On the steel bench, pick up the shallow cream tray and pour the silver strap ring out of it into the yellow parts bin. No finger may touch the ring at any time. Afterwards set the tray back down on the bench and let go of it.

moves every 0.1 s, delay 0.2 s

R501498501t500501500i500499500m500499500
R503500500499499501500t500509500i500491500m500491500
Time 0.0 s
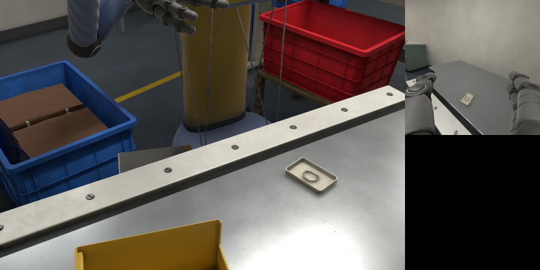C535 R500578490589514457458492410152t500408677i515590678m485590678e395640600

R507503498499498504500t500505502i500497501m500497501
R514507494498497508500t500514504i500490503m500490503
R522512489497495513500t500502499i500497499m500497499
R528516486496494516500t500500498i500498499m500498499
R532518485495493517500t500497497i500501498m500501498
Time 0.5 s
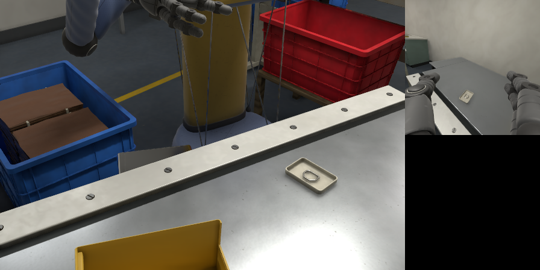C535 R507582486589524462465484408138t500420679i515580680m485580680e391634592

R533519485495493518500t500501500i500499500m500499500
R532519485495493518500t500516503i500488502m500488502
R530519486495493518500t500501500i500501500m500501500
R529518487495494517500t500509501i500494501m500494501
R527516488496494515500t500493497i500505498m500505498e493453457
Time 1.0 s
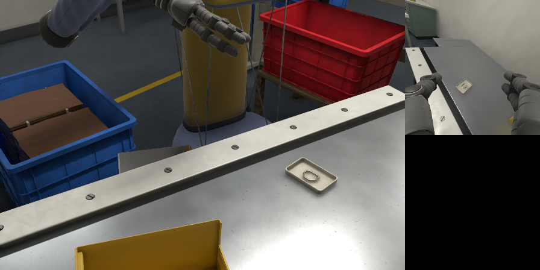C535 R522593479584545469483468407127t500426679i515575680m485575680e385614566

R522513491497495512500t500495498e491452465
R517510493497496510500e493456472
R516509494497497509500e499465474
R515510494497497509500e507475474
R516511493498496509500e514489474
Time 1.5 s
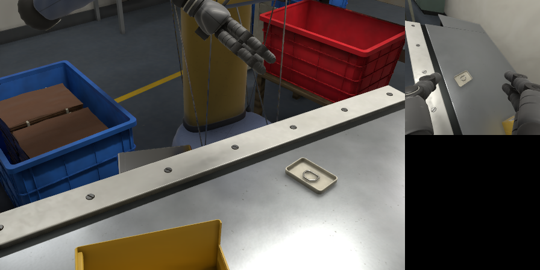C535 R533601474575561473498460408138t500419676i515580678m485580678e383591547

R516510493498496509500e523500473
R517510494497496510500
R518512494497496511500
R520514493497495513500
R522515491496495514500
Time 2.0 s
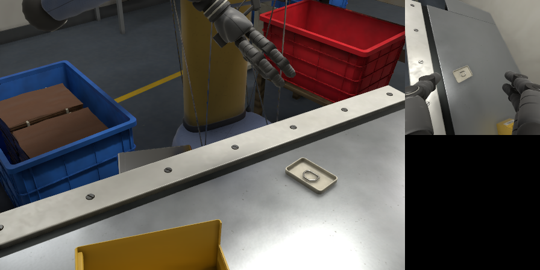C535 R541608470565571474512457411139t500419676i515580678m485580678e396590532

R521515492496495513500
R519514493497495513500e536499472
R517513494497495513500e528486473
R517512494496495513500e523473472
R516512494496495512500e518467474
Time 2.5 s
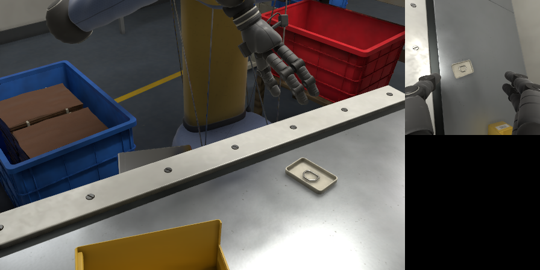C535 R551618465549584475532456416139t500419676i515580678m485580678e416590516

R515512495497495512500e519466475
R514513495497496512500e520465476
R514513495497496512500e522466477
R513513495496495513500e526466477
R513512496496494513500e529465478
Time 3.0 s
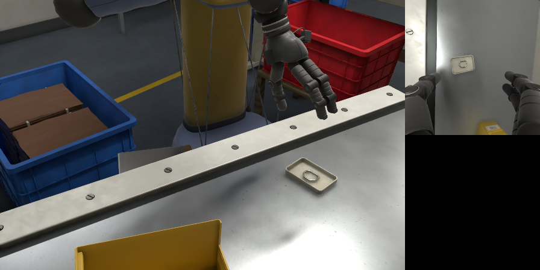C535 R558625461534590473546459421139t500419676i515580678m485580678e427572503

R512513497496495513500e531463479
R510511498497495512500e530466482
R507508498497496510500e524475487
R504504500498498507500e515485492
Re506494497
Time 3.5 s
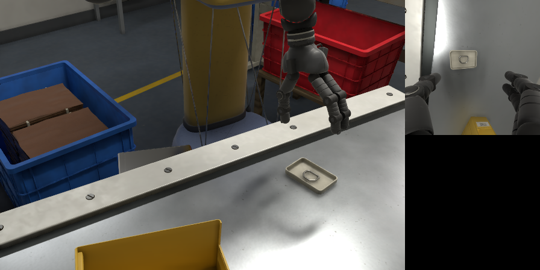C535 R563632459517594470562466429139t500419676i515580678m485580678e442555493

hold
hold
R501499501
R503503500501500501500e503498498
R505510499504499502500e509492496
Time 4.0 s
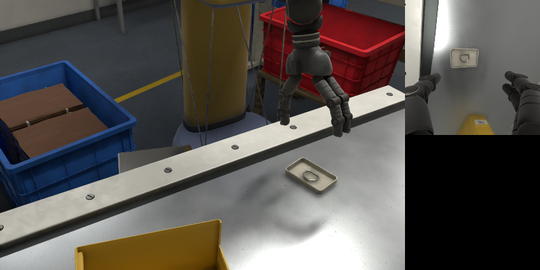C535 R563633459514594469563467429139t500419676i515580678m485580678e445553492

R508523498508499503500e516487494
R512536497512500505500e530482490
R512547497514500506500e538481489
R510548497515500507500e545483489
R506539497513500505500e539484492
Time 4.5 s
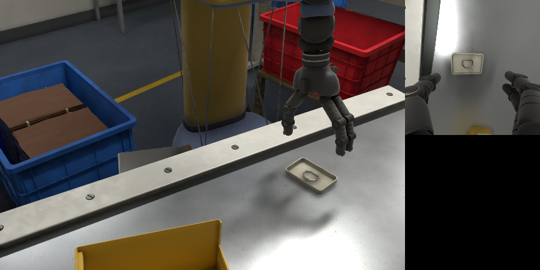C535 R567649458507599485565484426139t500419676i515580678m485580678e457545488

R503528499509500504500e530488495
R500512499505500502500e518491497
R499505501e508497499
Re503500499
hold
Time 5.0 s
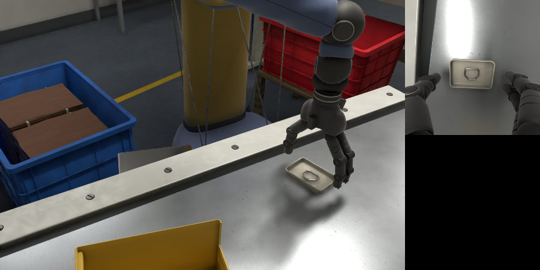C535 R568662457500600500566500425139t500419676i515580678m485580678e471538485

hold
R501498501
hold
R501497502
hold
R501497502
hold
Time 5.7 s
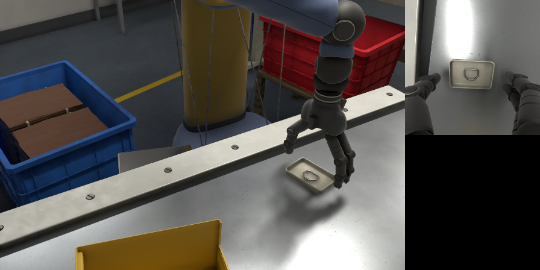C535 R569662457500600500566500425139t500419676i515580678m485580678e471538485

hold
R499506500
R498513500500499500500
R498517500
R499516500
R500511500
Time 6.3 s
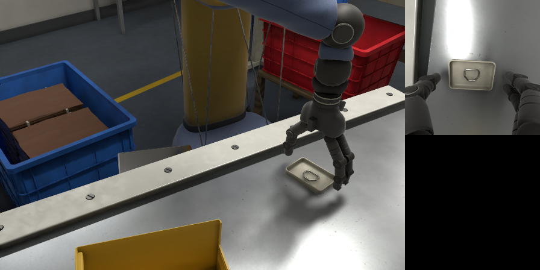C535 R568665457500600500566500425139t500419676i515580678m485580678e471541485

R500506501499500500500
R500502501
hold
hold
Rt500499500
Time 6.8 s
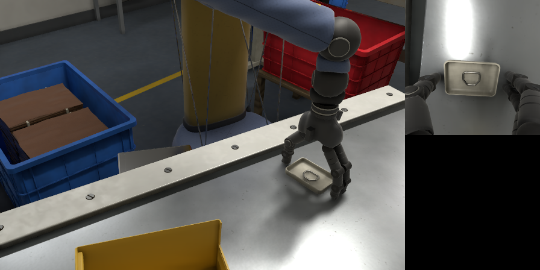C535 R568670457500600499566499425139t500419676i515580678m485580678e472544485

hold
R500500501
R500502501
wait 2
Rt500505500i500495500m500495500
Rt500513500i500487500m500487500
hold
Rt500512501i500488501m500488501
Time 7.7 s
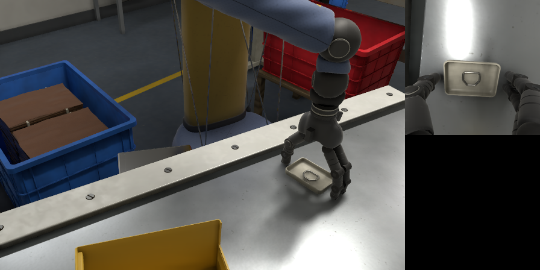C535 R568671457500600500566500425138t500418676i515579678m485579678e472544485

Rt500509501
hold
Rt500499502
Rt500506502i500490501m500490501
Rt500513502i500484501m500485501
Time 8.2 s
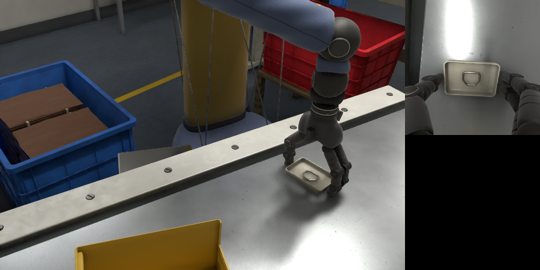C535 R568670457500600499566499425117t500429676i515568678m485568678e472544485

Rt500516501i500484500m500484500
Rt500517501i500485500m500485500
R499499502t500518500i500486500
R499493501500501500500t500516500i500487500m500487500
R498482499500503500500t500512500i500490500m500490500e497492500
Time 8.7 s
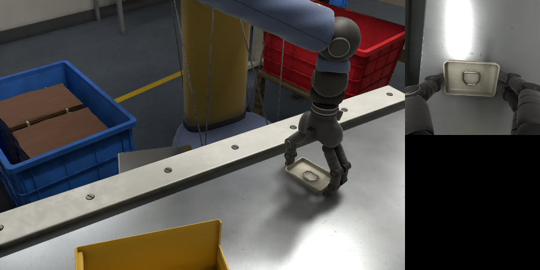C535 R568670457500600499566499425110t500430677i515562678m485562678e471544485

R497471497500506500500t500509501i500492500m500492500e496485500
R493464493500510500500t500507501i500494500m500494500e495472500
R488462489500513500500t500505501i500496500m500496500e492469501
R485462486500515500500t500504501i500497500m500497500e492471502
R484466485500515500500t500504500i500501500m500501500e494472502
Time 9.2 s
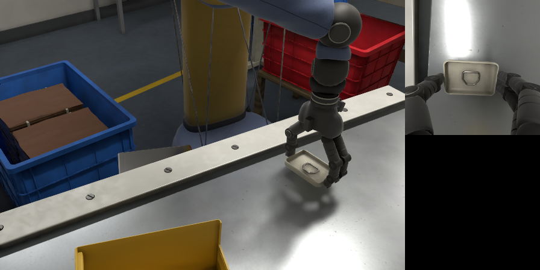C535 R565657453501600499555499417109t500430677i515561678m485561678e468533486

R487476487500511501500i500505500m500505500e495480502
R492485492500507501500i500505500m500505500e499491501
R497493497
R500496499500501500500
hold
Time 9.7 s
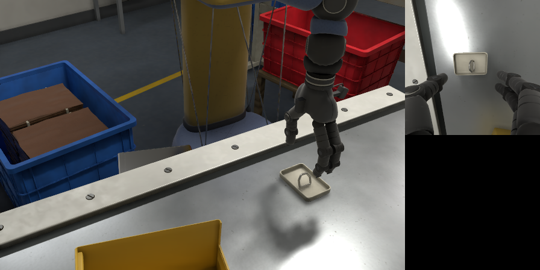C535 R559646447500600499540499408107t500434677i515564678m485564678e465524487

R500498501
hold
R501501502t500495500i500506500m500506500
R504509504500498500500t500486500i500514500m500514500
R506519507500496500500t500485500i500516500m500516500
